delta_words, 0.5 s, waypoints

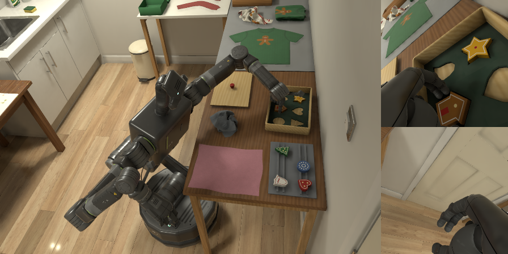R -229 1042 558, 0 100 0, 87 0 -49, 25, tips 15 26 125, 24 67 126, 6 67 125, -10 40 66, -21 39 59. L 321 1202 1247, 0 100 0, -18 0 -98, 53, tips 15 -12 124, 23 -80 125, 6 -81 126, -10 -42 58, -22 -41 53. Base. Camera 1232, -10 72 69, 99 14 0

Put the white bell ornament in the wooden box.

R right 0 open 1t500501499i500500500m500500501r500500500l500500500 L left 1 up 30 near 4 cw 1 open 2t500500500i500499500m500499499r500500506l501501505 B500500500
